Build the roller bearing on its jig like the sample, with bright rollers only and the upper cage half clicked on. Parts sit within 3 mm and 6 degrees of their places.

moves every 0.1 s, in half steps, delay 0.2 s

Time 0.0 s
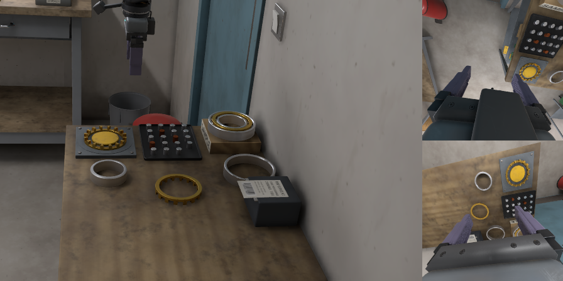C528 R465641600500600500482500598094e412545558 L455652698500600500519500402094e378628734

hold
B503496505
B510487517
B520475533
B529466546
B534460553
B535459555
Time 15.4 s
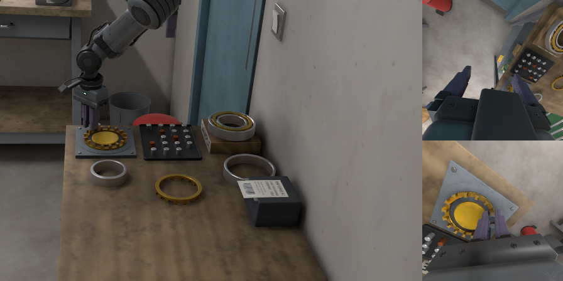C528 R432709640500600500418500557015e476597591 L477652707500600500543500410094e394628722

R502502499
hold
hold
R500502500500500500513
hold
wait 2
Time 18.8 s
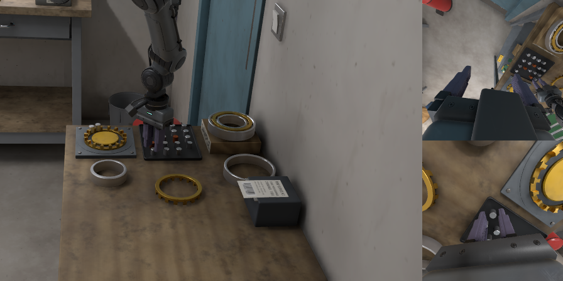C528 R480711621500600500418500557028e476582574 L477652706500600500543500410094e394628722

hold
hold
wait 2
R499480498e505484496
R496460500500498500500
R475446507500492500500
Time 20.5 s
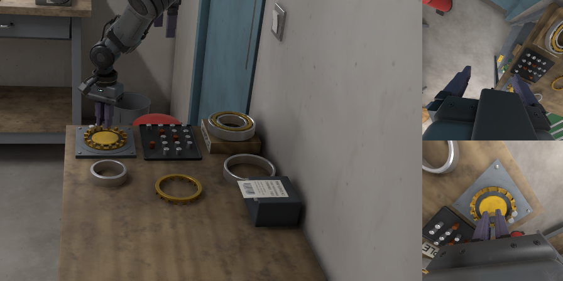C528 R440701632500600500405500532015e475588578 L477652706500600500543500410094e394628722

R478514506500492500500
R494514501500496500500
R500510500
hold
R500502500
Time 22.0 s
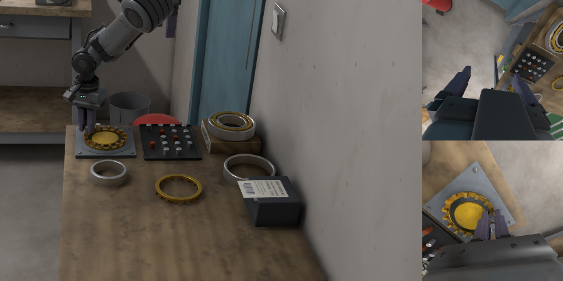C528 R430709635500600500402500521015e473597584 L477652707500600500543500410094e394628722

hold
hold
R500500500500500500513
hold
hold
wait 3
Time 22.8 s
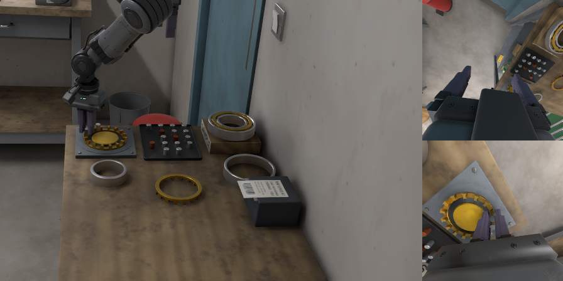C528 R430710635500600500402500521022e473597584 L477652706500600500543500410094e394628722

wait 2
R500480500
R508464503500498500500e511480499
R537472518500496500500e518476511
R565488536500496500500e522478523
R578496545500496500500
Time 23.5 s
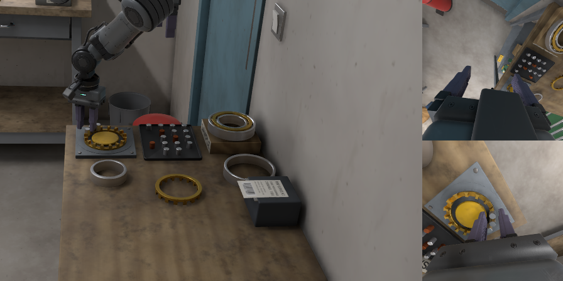C528 R430706635500600500402500520028e474595584 L477652706500600500543500410094e394628722

R582500543498494501500
R581504542500494500500
R580504544500494500500
R579504542e515488537
R580506544500496500500e514488540
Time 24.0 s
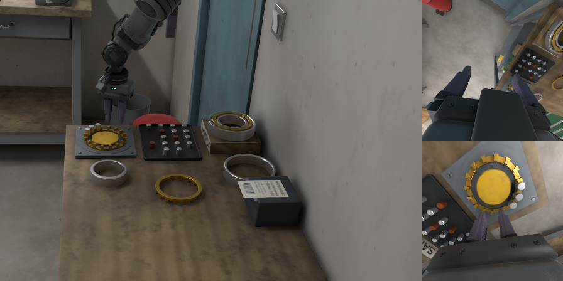C528 R451705646500600500401500516028e479590591 L477652707500600500543500410094e394628722

R571508538499494498500e510494535
R558512530499494498500e506500532
R537516518500494500500e502504523
R518518509502494499500e500506513
R505516502
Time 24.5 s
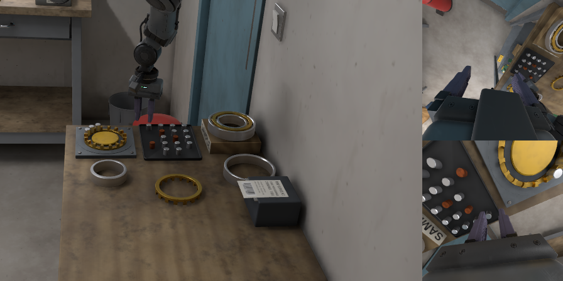C528 R472707657500600499401500510028e482589602 L477652707500600500543500410094e394628722

R500512500
hold
hold
R500500500
hold
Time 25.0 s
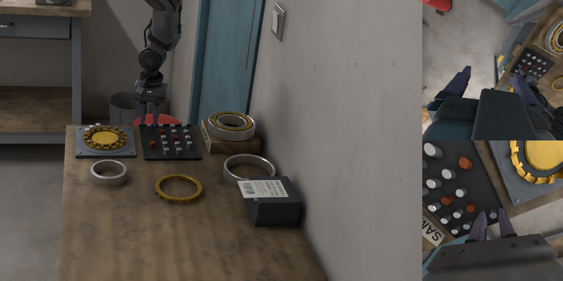C528 R473710657500600500400500508028e482590603 L477652706500600500543500410094e394628722

hold
R498512501500500500485
R498522501
R498516501
R502504499
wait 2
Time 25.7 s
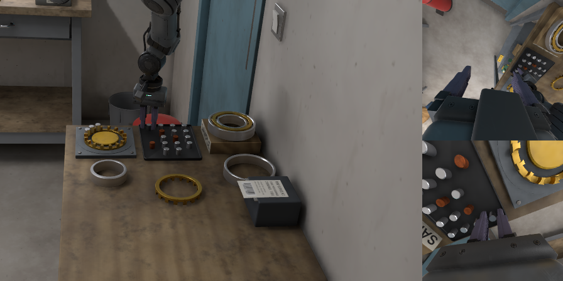C528 R473713658500600500400500508015e481592604 L477652706500600500543500410094e394628722

hold
R500500500
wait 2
R500480500
R496460497
R477448484500496500500
R450446468498490501500
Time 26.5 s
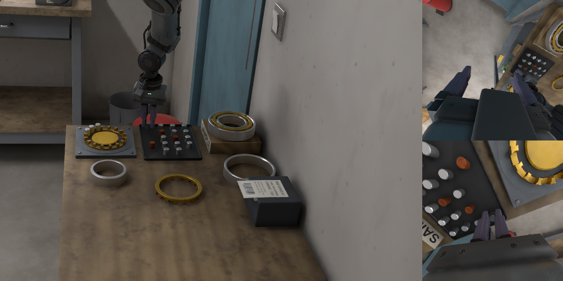C528 R473710657500600500400500508015e481591603 L477652707500600500543500410094e394628722

R430464453498488501500e501480460
R420484447500488500500e494492459
R411496442500488500500e487504458
R409500441501488502500e483510459
R411502442500488500500e482512462
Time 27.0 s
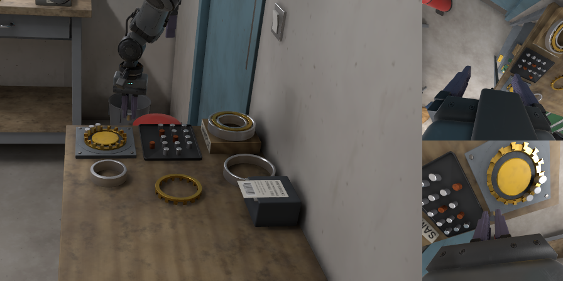C528 R457701647500600500400500499015e482586593 L477652707500600500543500410094e394628722

R414502443500488500500e475518456
R424502451500488500500e469522453
R441504459498488501500e474520464
R465510477501490502500e483512477
R484514490501492502500e487512486
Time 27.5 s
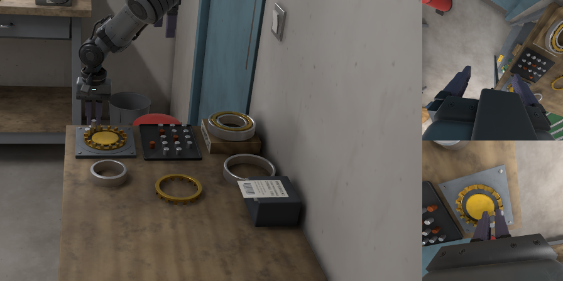C528 R433701632500600500401500487015e475590581 L477652706500600500543500410094e394628722

R496514495e489512490
R497510499e489510492
hold
hold
hold
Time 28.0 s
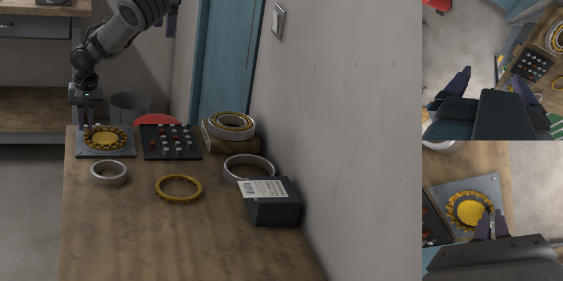C528 R430704629499600500402499482015e471593577 L477652706500600500543500410094e394628722

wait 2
R503508501
R503516501
R501520502
R500520500
R499516498
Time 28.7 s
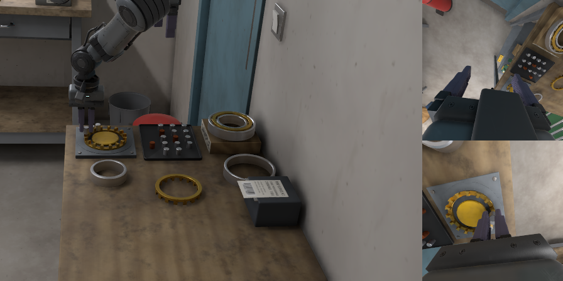C528 R430706630499600500402499482015e471594577 L477652706500600500543500410094e394628722

R500510500
R500504500
hold
hold
R500500500499500498513
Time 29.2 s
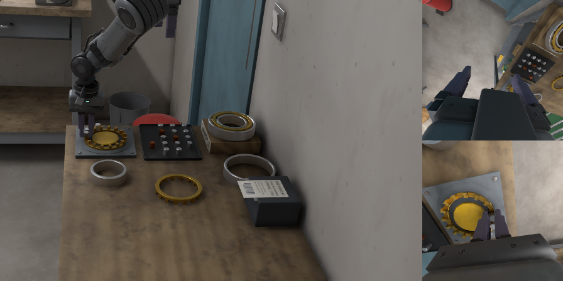C528 R430710630499600500402499482015e471596578 L477652706500600500543500410094e394628722

hold
hold
hold
hold
hold
hold
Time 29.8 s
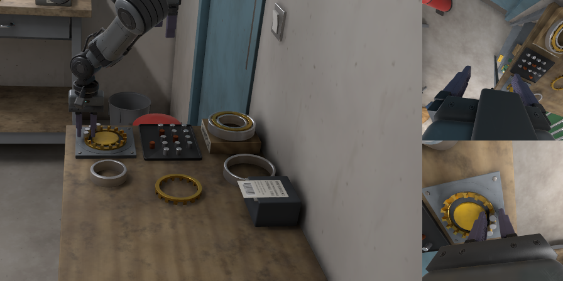C528 R430710630500600499402500482028e470596578 L477652706500600500543500410094e394628722

hold
R500480500
R507464501
R544472508
R581488517e521468503
R603498522
R609502524
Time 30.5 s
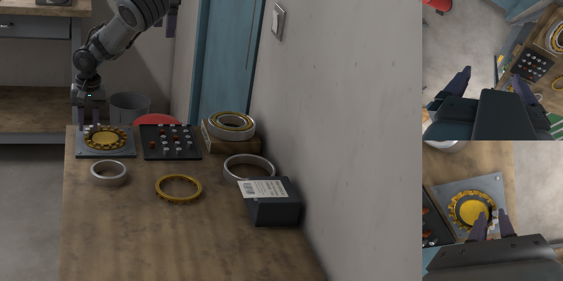C528 R437704631500600500402500482028e473591577 L477652706500600500543500410094e394628722

R608504523
R609504524e519482522
R609504524e519484526
R608506523e517488527
R590510518e513496527
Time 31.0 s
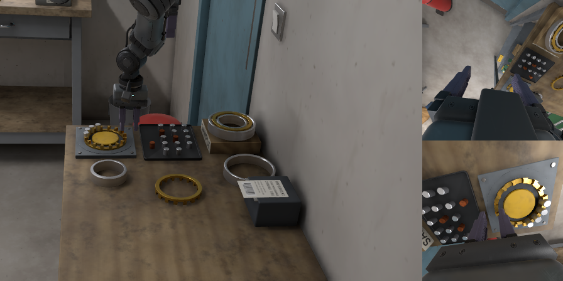C528 R463705636500600499402500482028e477587580 L477652706500600500543500410094e394628722

R569512514e509500524
R542516509e505504520
R520518504
R504516500
R500512500
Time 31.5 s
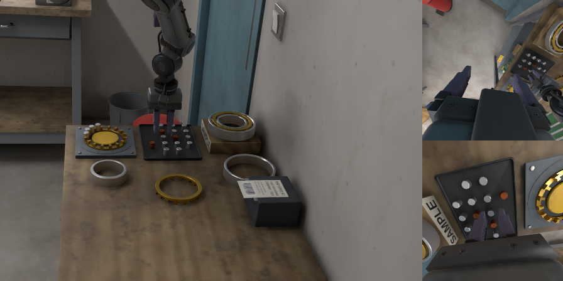C528 R485708641500600500402500482028e480586588 L477652707500600500543500410094e394628722

hold
hold
hold
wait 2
R500512500502500499485
R499522498
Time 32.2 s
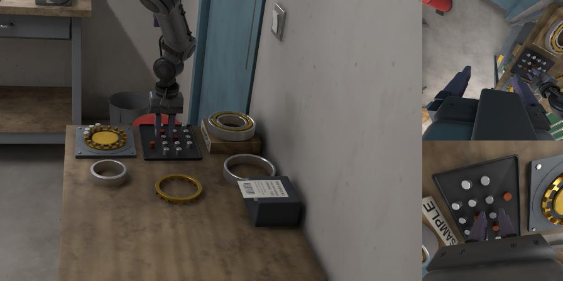C528 R486710641500600499402500482028e480587589 L477652706500600500543500410094e394628722

R497516499
hold
hold
hold
hold
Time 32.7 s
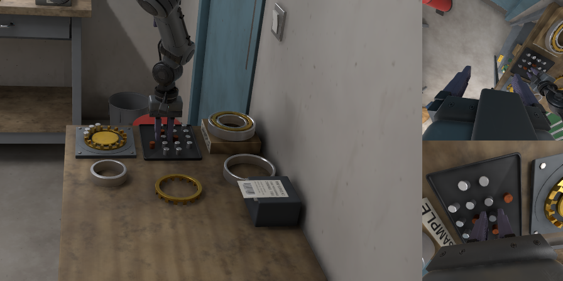C528 R486713641501600500402501482017e479589590 L477652707500600500543500410094e394628722

hold
R500482500
R497460499500498500500
R479448492500492500500
R455448484498488501500
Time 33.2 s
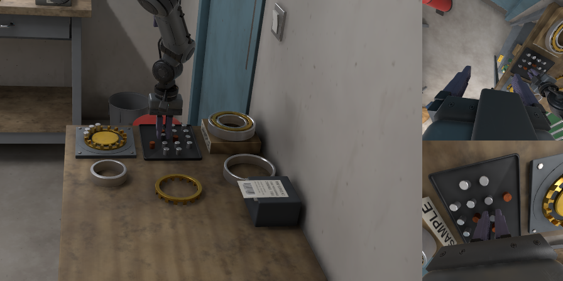C528 R485710641501600500402501482015e479588589 L477652707500600500543500410094e394628722

R432464477499486503500e495478465
R417482475501484502500e492488468
R412494473500484500500e489498472
R412500473500484500500
R412500473500484500500
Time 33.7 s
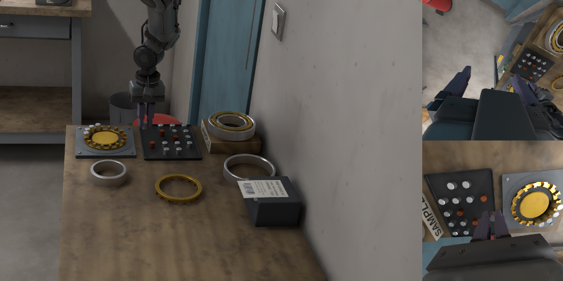C528 R469701636500600500405500470015e479582580 L477652706500600500543500410094e394628722

R412500473500484500500
R414502472500484500500
R416502471501484502500e487510486
R422502475501484502500e485514487
R436504481500484500500e477522480
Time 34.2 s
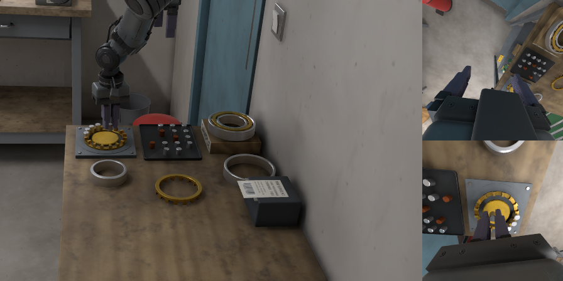C528 R445701628500600500410500456015e474585573 L477652706500600500543500410094e394628722

R458510486500488500500e479520483
R480514494500492500500
R495514498
R498510501
hold
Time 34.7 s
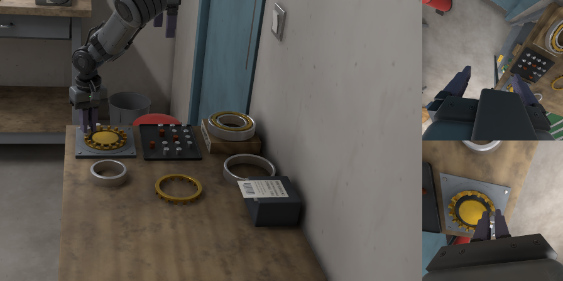C528 R433703624500600500416500446015e470589570 L477652706500600500543500410094e394628722

hold
hold
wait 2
R500508500
R500518500
R498520501
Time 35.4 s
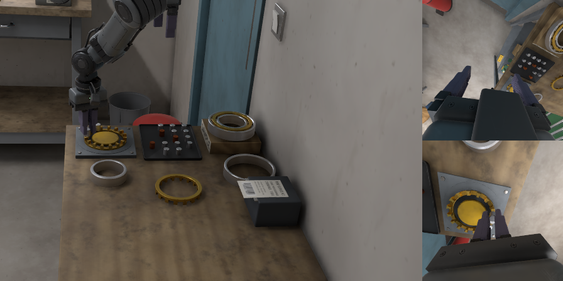C528 R433705624500600500416500446015e470590571 L477652706500600500543500410094e394628722

R500520500
R500516500
R500510500
hold
hold
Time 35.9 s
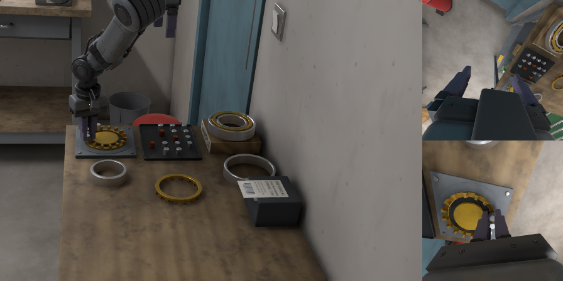C528 R432709624500600500416500446015e469593572 L477652707500600500543500410094e394628722

R500500500500500500513
hold
hold
hold
hold
hold
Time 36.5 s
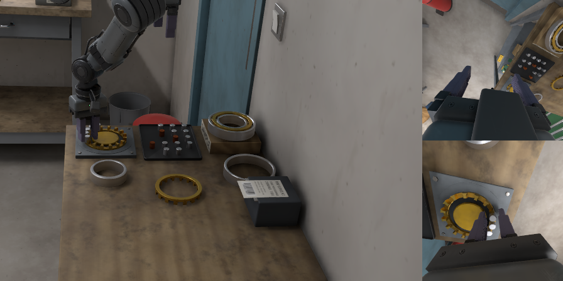C528 R433709624500600500416500446028e469593572 L477652706500600500543500410094e394628722

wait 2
R500480500
R507464501500502500500
R545472506500504500500
R583488512500504500500
R603496513500506500500e519472509
R606502514500506500500
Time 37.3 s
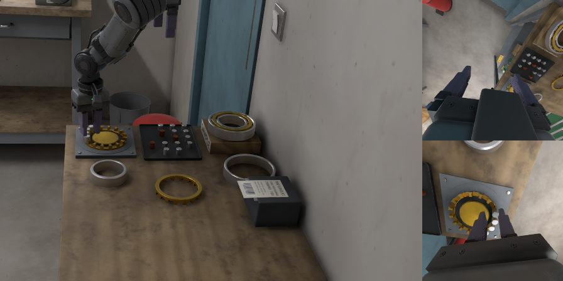C528 R436704625500600500415500447028e470589570 L477652706500600500543500410094e394628722

R607504516500506500500
R607504516
R609506515500504500500
R603506513500506500500e519492531
R587508512499506498500
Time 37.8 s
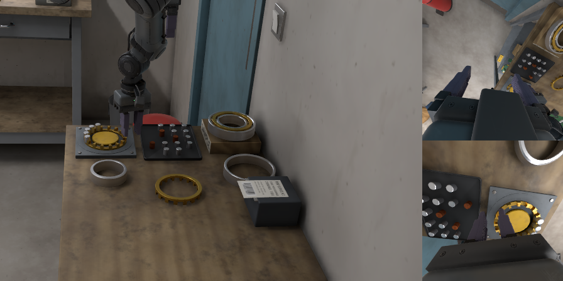C528 R466705629500600500413500451028e475584573 L477652706500600500543500410094e394628722

R569512510499506498500
R540516506500506500500
R520518504500504500500
R507516501
R502512499
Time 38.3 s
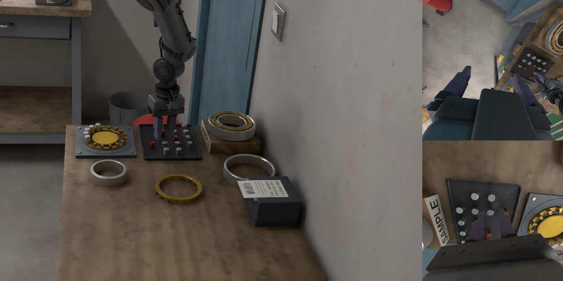C528 R487708632500600500410500456028e478584580 L477652707500600500543500410094e394628722

hold
hold
hold
hold
hold
R500512500500502500485
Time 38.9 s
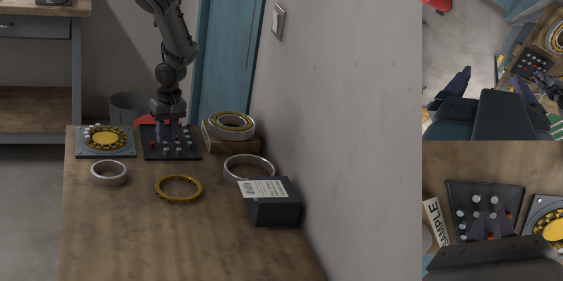C528 R488710632500600500410500457028e478586582 L477652707500600500543500410094e394628722

R500522500
R498518501
hold
R500500500
hold
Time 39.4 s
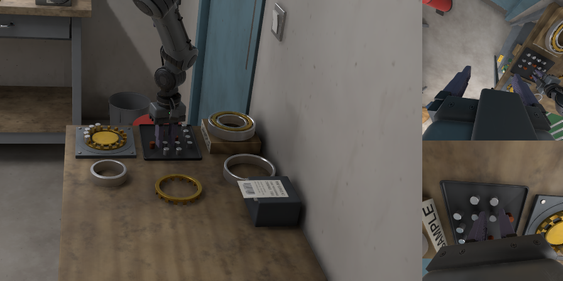C528 R488713632500600500409500458026e478588583 L477652707500600500543500410094e394628722

hold
hold
R500480500
R496460500500498500500
R475446494500488500500
R445444486500478500500e497464461
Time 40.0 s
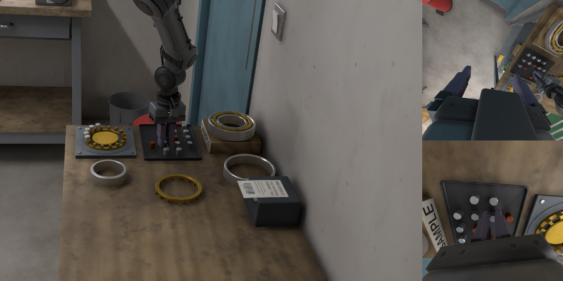C528 R487712632500600500410500457015e478587582 L477652707500600500543500410094e394628722

R418462481500476500500e491474462
R401484478500474500500e485494467
R392498477500474500500e483504473
R392500477500474500500
R394500477501474502500
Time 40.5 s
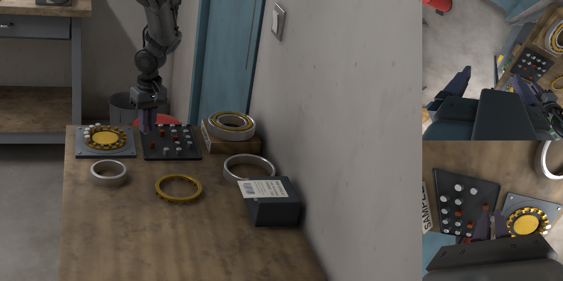C528 R468701628501600500420500439015e475581571 L477652707500600500543500410094e394628722

R396502476501474502500
R411502480500476500500
R431504484500476500500e481520487
R458510491500482500500e485518492
R480514496500490500500e493514499
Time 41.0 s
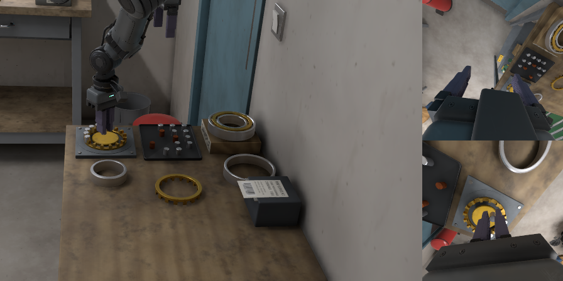C528 R443701622500600500436500423015e471584567 L477652706500600500543500410094e394628722

R493514499
R497510499
R500506500
hold
hold
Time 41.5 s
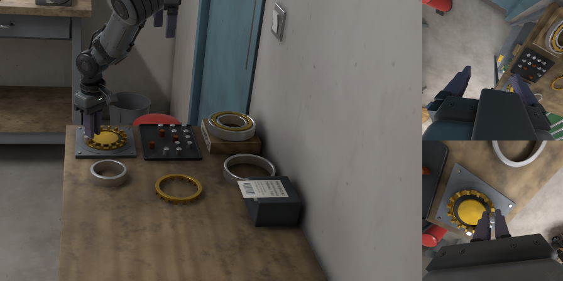C528 R436704621500600500443500418015e469587566 L477652707500600500543500410094e394628722

hold
hold
R502508499
R502518499
R500522500
R500520500
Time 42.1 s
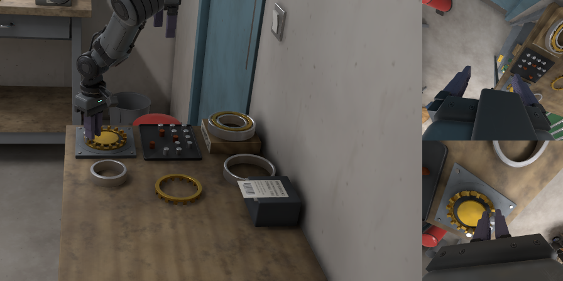C528 R437706621500600500443500418015e469588567 L477652706500600500543500410094e394628722

R500514500
R500510500
hold
hold
R500500500500500500513
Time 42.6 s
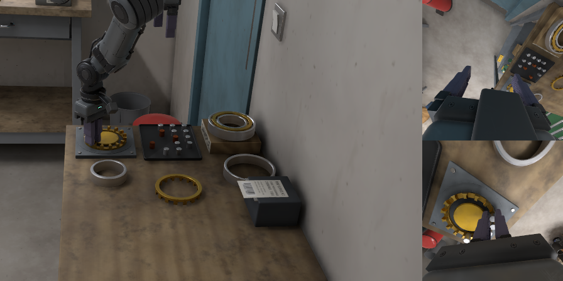C528 R437710621500600500443500418015e468590568 L477652706500600500543500410094e394628722

hold
hold
hold
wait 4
R500482500
R507464501500498500500
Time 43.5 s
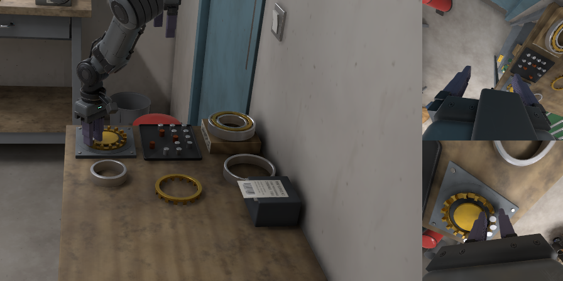C528 R437710621500600500443500418028e468590569 L477652706500600500543500410094e394628722

R545470501500496500500
R581488504500494500500
R600498506500494500500e519472509
R600502506498496501500
R602502505498496501500
